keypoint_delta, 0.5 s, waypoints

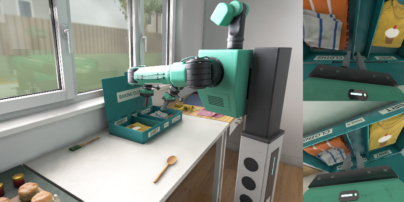R 84 400 1398, -45 87 20, -61 -14 -78, 17. L -45 404 1498, -11 99 -9, -62 -14 -77, 19. Base. Camera 543, 0 24 97, 100 0 0

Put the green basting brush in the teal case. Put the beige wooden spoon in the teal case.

R500500499500499503500500503 L500501500499501501499501501 B474636480
